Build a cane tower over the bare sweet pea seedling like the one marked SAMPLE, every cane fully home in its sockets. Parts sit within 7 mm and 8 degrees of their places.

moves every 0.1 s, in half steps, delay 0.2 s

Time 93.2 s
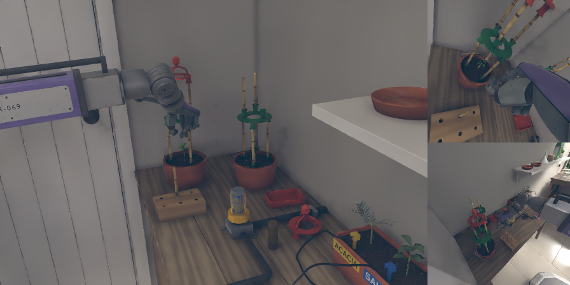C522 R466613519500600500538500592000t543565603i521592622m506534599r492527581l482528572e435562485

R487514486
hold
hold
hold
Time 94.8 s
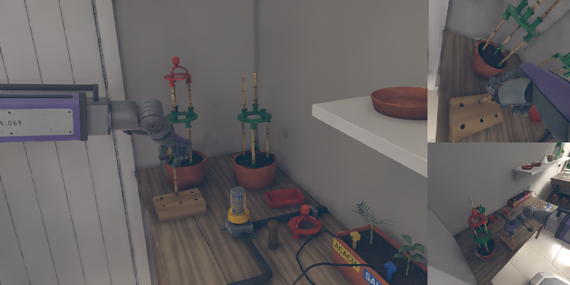C522 R463631516500600500538500592000t543565603i521592622m506534599r492527581l482528572e432578482

R496514499
hold
hold
hold
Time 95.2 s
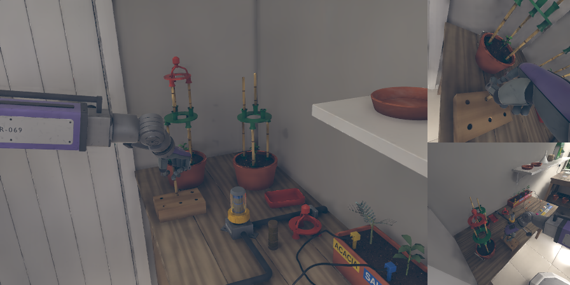C522 R462638516500600500538500592000t543565603i521592622m506534599r492527581l482528572e431582482

R500498500t486507495
Rt485507495
Rt487506495
Rt494503498
hold
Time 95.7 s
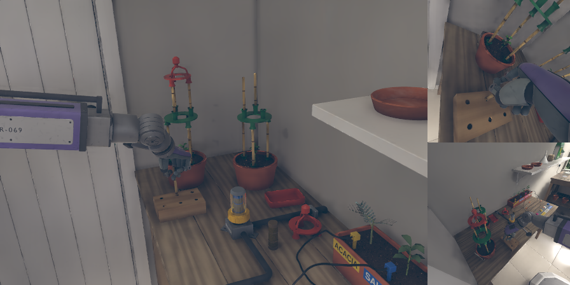C522 R462638516500600500538500592000t530571599i521592622m506534599r492527581l482528572e431582482

Rt496501496
Rt495496499m500499500
Rt496492502
Rt497491502m499499500
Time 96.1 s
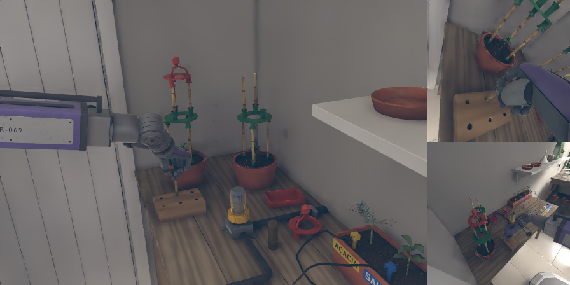C522 R462638516500600500538500592000t526572597i521592622m506534599r492527581l482528572e431582482

Rt498493501
Rt498497497m499500500
hold
hold
